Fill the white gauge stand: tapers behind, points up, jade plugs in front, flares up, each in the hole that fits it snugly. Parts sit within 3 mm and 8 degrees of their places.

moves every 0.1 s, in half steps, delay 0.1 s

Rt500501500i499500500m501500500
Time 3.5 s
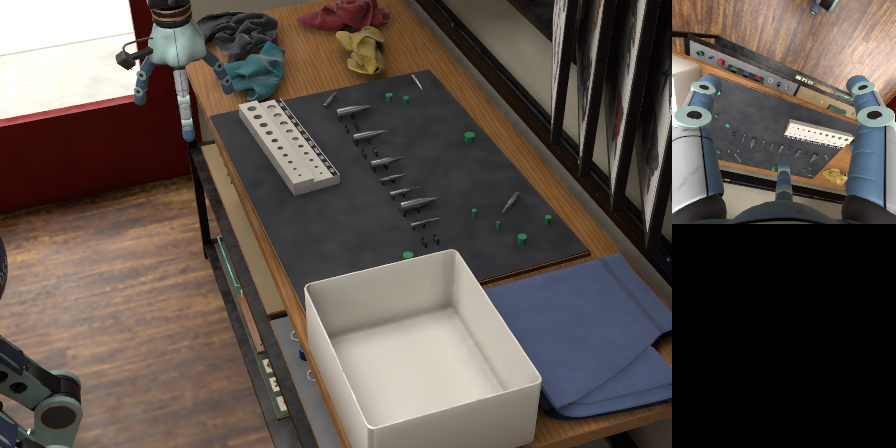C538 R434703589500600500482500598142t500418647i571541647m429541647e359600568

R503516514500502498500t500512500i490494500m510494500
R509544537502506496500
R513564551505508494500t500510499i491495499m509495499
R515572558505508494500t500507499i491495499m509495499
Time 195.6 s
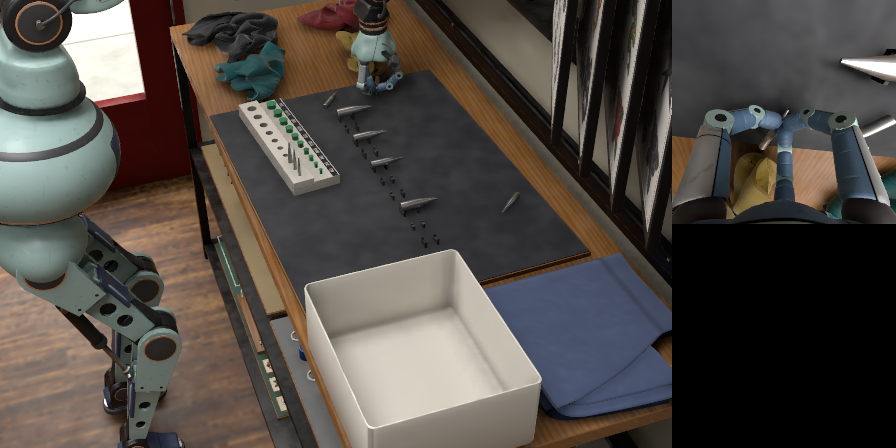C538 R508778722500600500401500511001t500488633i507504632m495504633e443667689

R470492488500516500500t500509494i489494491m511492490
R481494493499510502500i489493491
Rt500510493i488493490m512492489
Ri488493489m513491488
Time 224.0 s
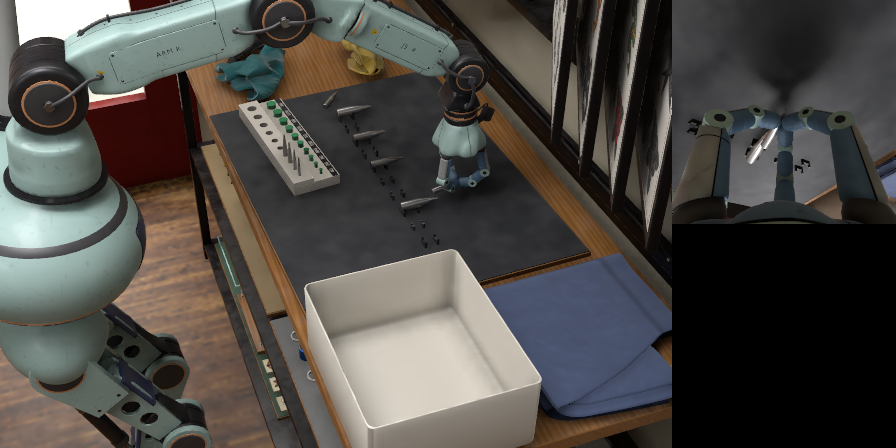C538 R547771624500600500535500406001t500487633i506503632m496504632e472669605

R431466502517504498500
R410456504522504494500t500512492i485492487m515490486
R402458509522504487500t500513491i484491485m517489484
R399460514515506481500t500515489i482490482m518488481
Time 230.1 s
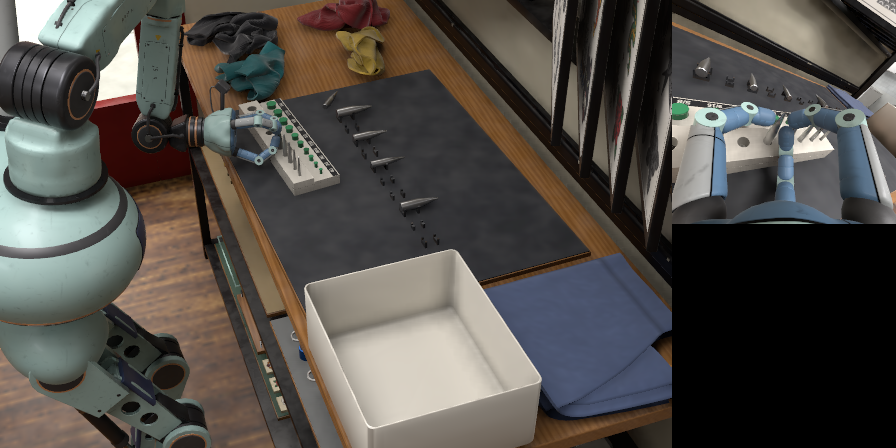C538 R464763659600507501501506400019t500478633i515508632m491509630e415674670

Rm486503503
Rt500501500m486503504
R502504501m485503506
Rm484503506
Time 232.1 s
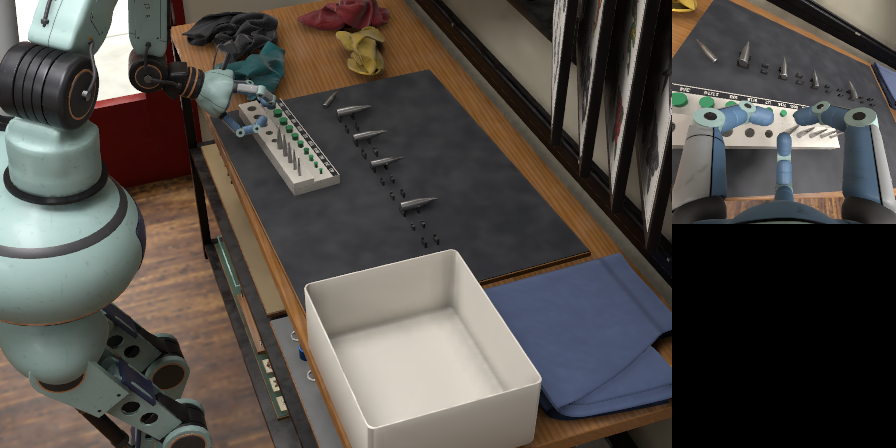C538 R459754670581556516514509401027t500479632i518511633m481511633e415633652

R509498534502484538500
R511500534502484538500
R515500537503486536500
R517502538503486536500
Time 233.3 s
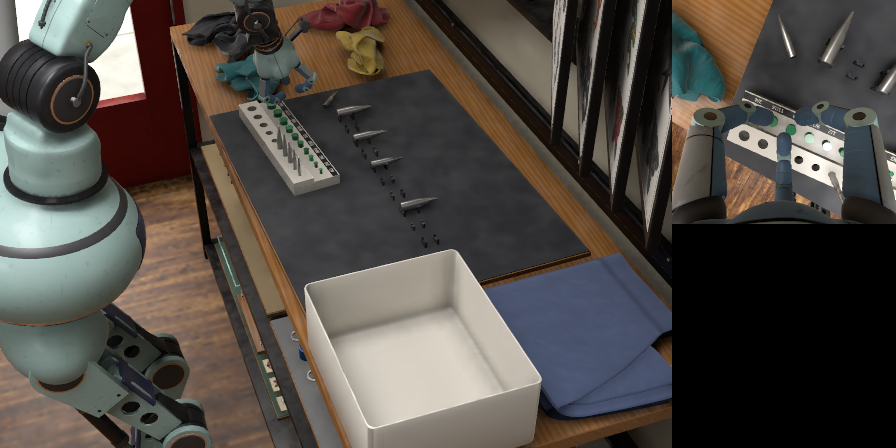C538 R470760697508593535531531410027t500479632i518511633m482511633e435630635

R537522556492488529500
R537526556482490522500
R537528554472494513500
R536528549467496499500
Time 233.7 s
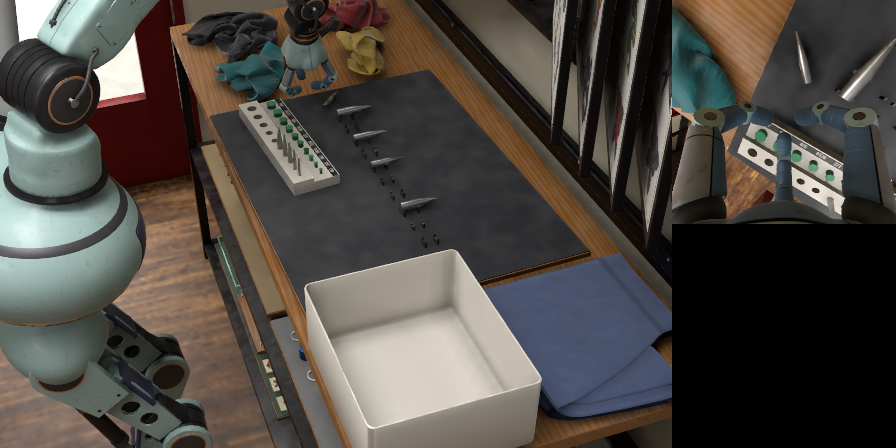C538 R477765708491596525532526409027t500479632i518511633m482511633e442648644

R534526542470498490500
R529524537473498484500
R523522529479500484500
R510516515490500491500
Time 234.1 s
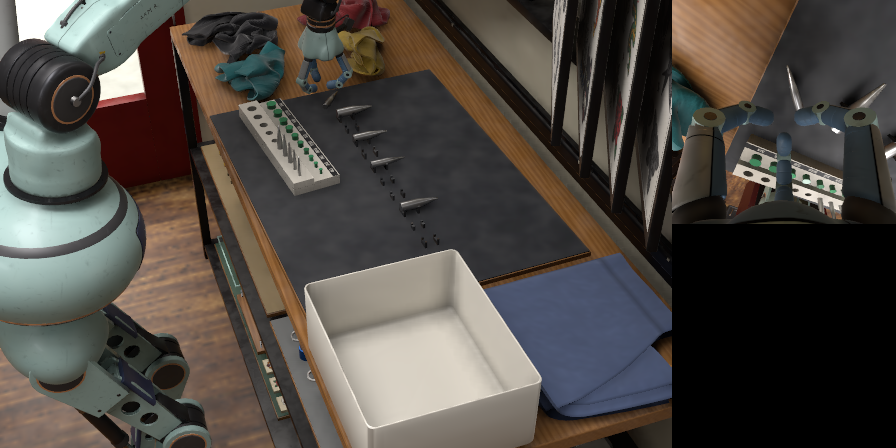C538 R484771716499600501535501406027t500479632i518511633m482511633e441666653

R503508505497484497500
R500502500501454498500
R500500500502432499500
R500500500500422500500
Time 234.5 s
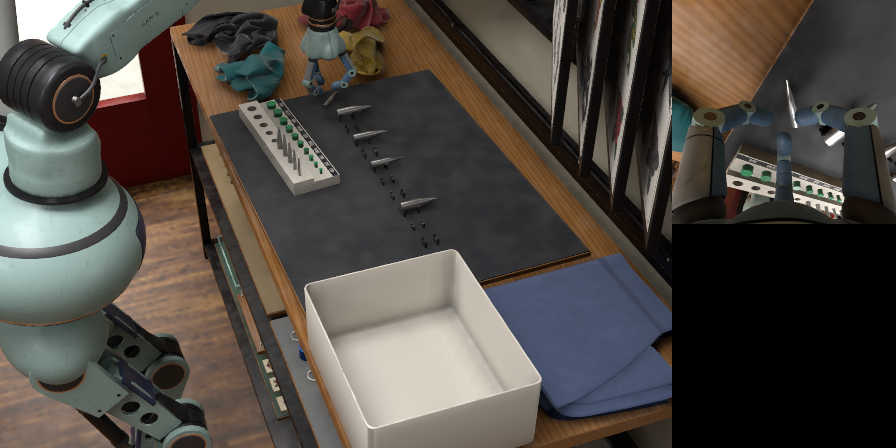C538 R485772716500600500555500417027t500479632i518511633m482511633e441667654

R500500500500422500500
R499500502500424500500
R500500500500438500500
R498500499500468500500
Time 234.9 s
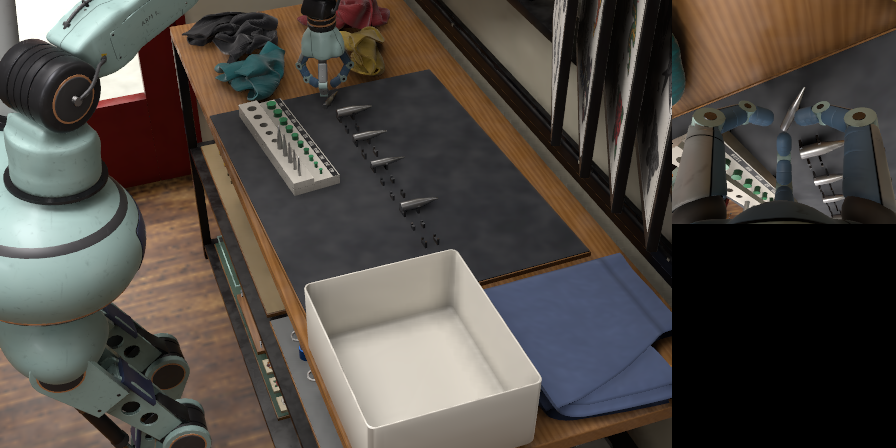C538 R485772717500600500592500460027t500479632i518511633m482511633e441668654

R500500500500492500500
hold
hold
hold
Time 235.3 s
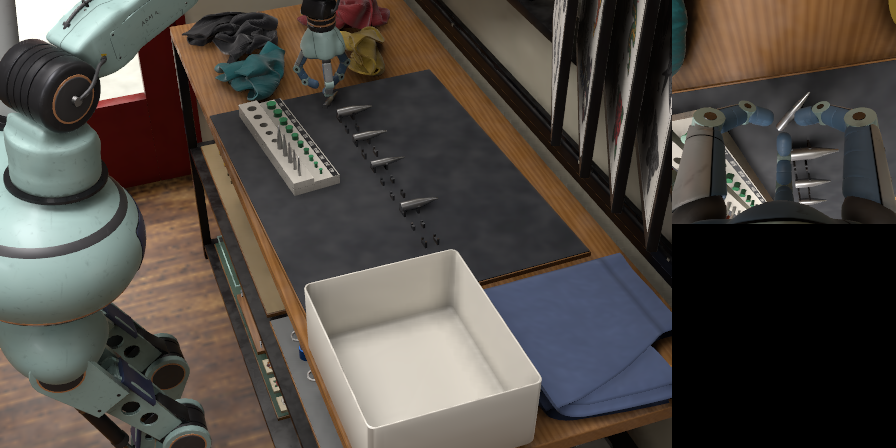C538 R485772716500600500595500468027t500479632i518511633m482511633e441668654

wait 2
R517506507i498499499m502499499
R532512513500498500500t500502498i495497497m505497497
R532518513499496502500t500500499i498499499m502499499
R523520508t500500501i501500501m499500501
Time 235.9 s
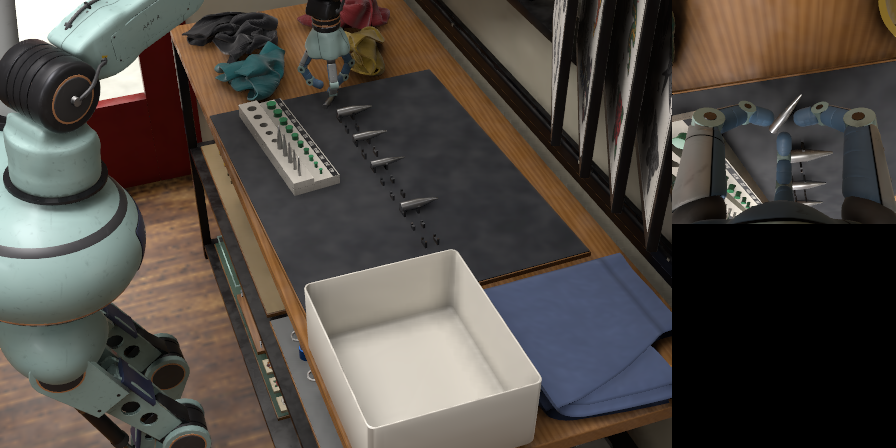C538 R490774719500600500595500470021t500480631i515509631m485509631e442677655

R512524503
R504524501t500500501m498501501
R501518502
R501510502
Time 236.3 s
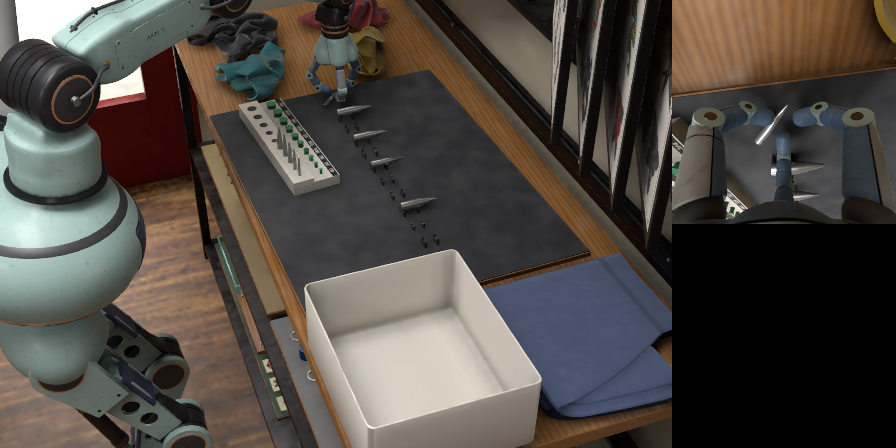C538 R491779719499600500595500470024t500479633i517510633m483510633e443683655

R500506500
hold
hold
Rt500505500i495498500m504498500
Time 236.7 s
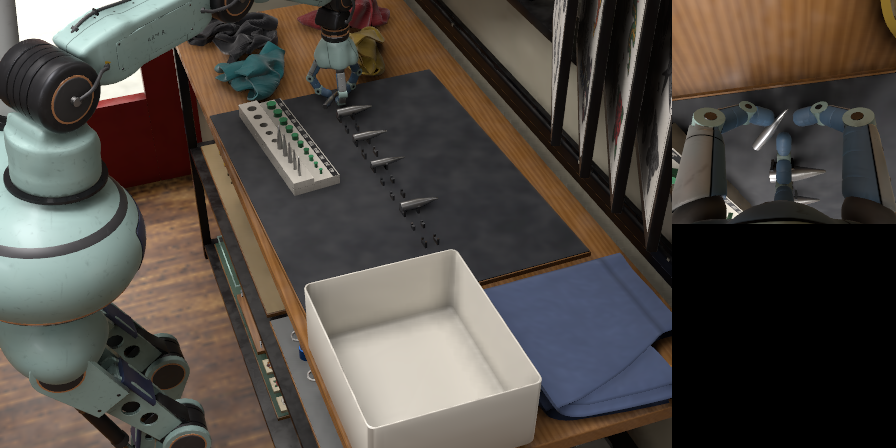C538 R491780719500600500595500470025t500479633i517510633m482510633e443684655

hold
Rt500505500i495497500m504497500
Rt500504500i496497500m505497500
Rt500504500i496497500
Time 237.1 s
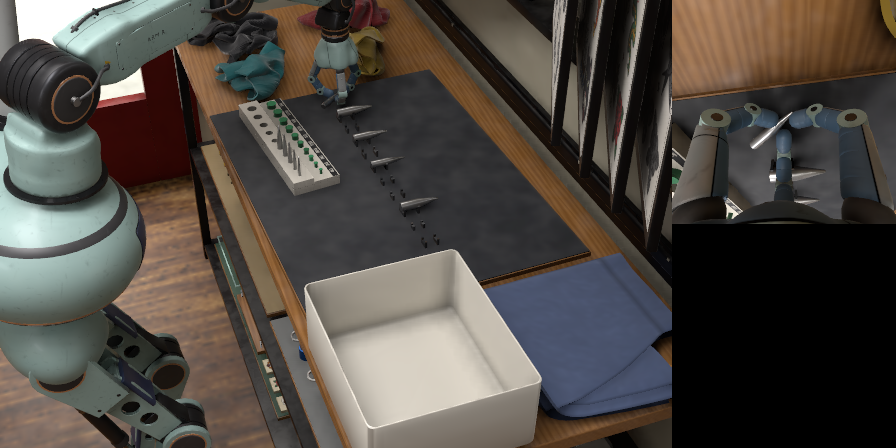C538 R491780719500600500595500470013t500485633i512507633m487507633e443684655

Rt500498500i495497500m505498500
Rt500497500i495497500m505497500
Ri495497499m505497499
Ri495497500m505497500
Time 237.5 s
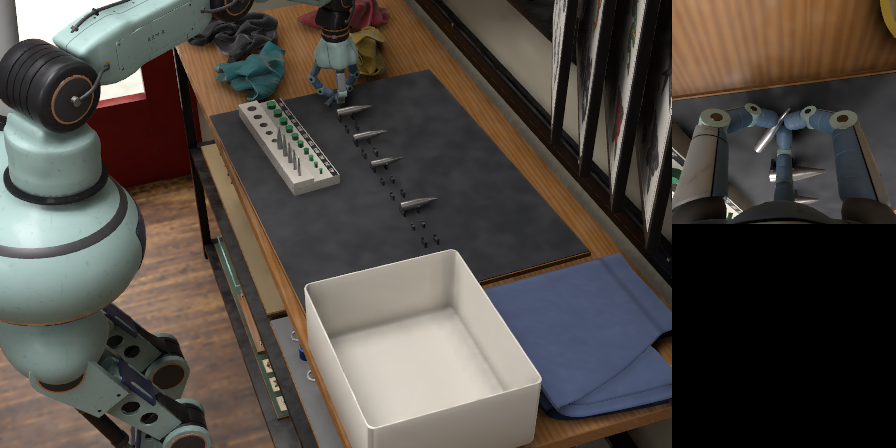C538 R491780719500600500595500470006t500484633i507504633m492505633e443684655

Rt500503498i496498497m503498497
Rt500509495i490494491m510494491
Rt500507496i492496492m507496493
Rt500507497m508495494
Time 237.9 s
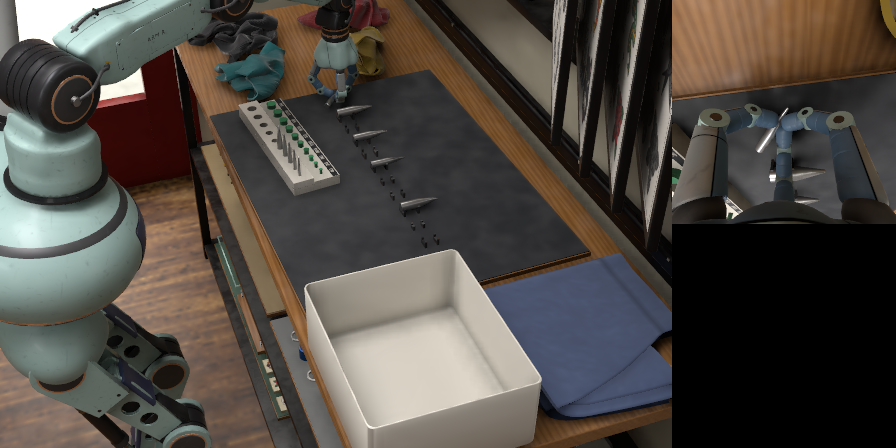C538 R491780719500600500595500470003t500485632i505503633m494504632e443684655

Rt500507497i492495493m508495494
Rt500507496i491495492m509494493
Rt500508496i490494492
Rt500508495i489494491m510493492
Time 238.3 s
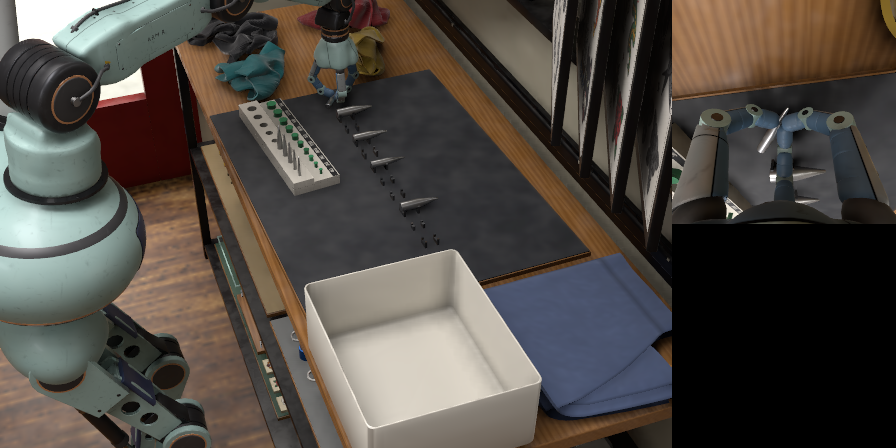C538 R491780719500600500595500470003t500486632i505503633m494505632e443684655

Rt500509495i489493490m511493491
Ri488493489m511492490
Rt500509494m512492490
Rt500510494i487492488m512491489
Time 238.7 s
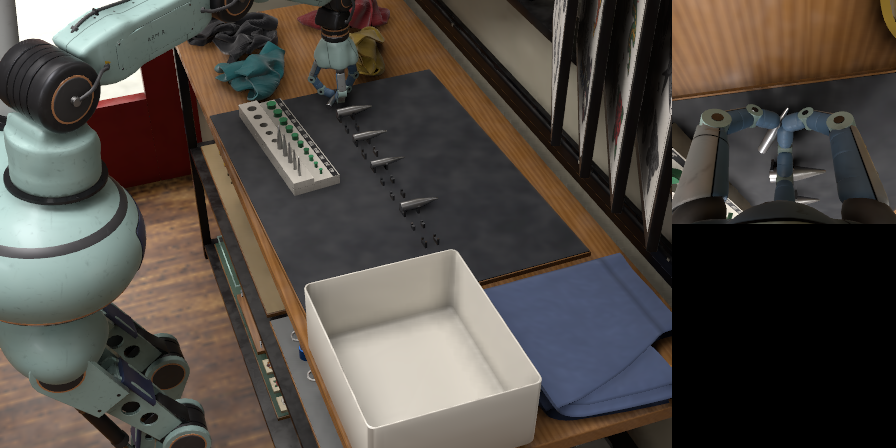C538 R491780719500600500595500470003t500486632i505503633m494505632e443684655

Ri486492487m513491488
Rt500511493
Ri485491486m514490487
R500498500t500512492i484491485m514490486
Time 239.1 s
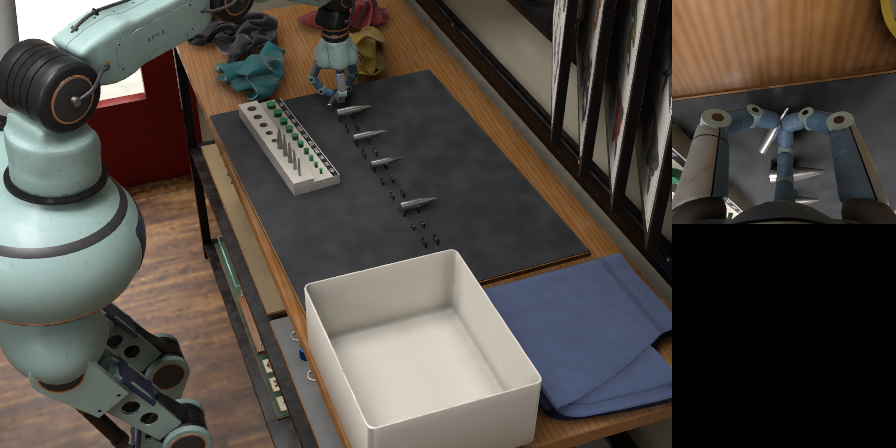C538 R491780719500600500595500470002t500486632i505503633m495505632e443684655

R498498499m515490486
R498496499t500512492i483490484m515489485
R498486499t500513491i483490483m516489484
R500476500
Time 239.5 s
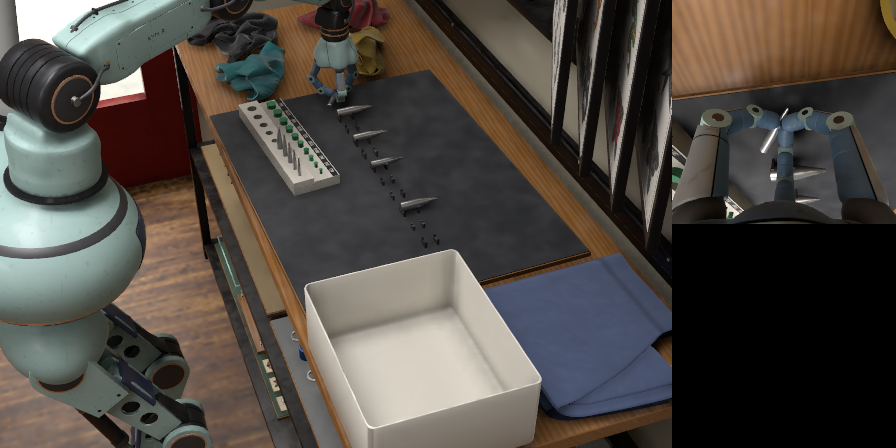C538 R491778719500600500595500470002t500487632i505503633m495505632e443682655

R500466500501498498500i482489482m517488483
R500464500500504500500t500514490i481489481m517488482
R500474500500534500500i481489480m518488481
R500492500500564500500
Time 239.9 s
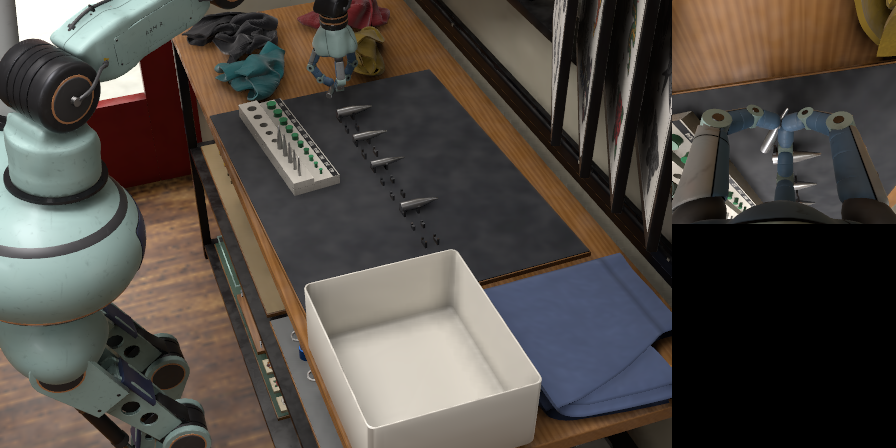C538 R491772719500600500589500454002t500487632i505503633m495505632e443676655

R500498500500578500500
R500500500500578500500
R500500500500580500500
R499498498501574502500
